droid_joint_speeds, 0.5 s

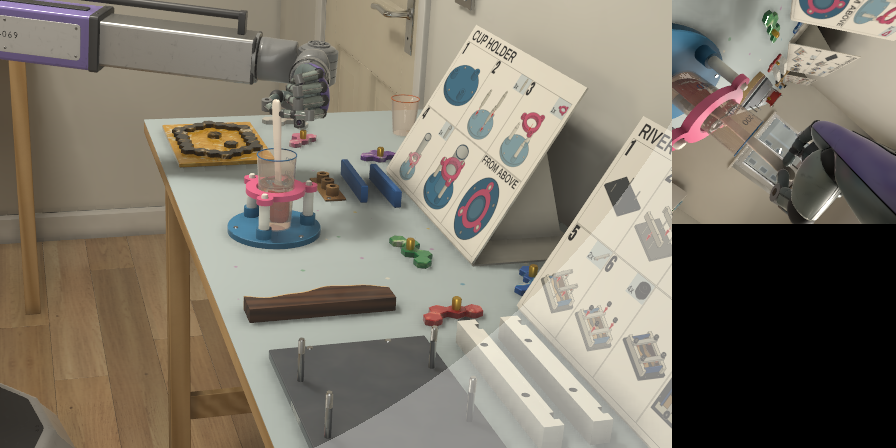R joints 4 87 240 -89 -92 4, 711 -275 189, -69 -73 -2, 73 -69 0, 0, tips 18 37 104, 19 58 104, 7 33 70, -8 29 64, -17 31 56. Torso joints 600. Base. Camera 818 -1888 659, 0 93 -37, 100 2 4

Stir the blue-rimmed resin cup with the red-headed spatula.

[0.05, 0.00, 0.041, 0.00, 0.05, -0.01, 1.00, 0.000, 0.000, 0.000, 0.000, 0.000, 0.000, 0.000, 0.000, 0.000, 0.000, 0.000, 0.000, 0.000, 0.000, 0.000, 0.000, 0.000, 0.000, 0.000]
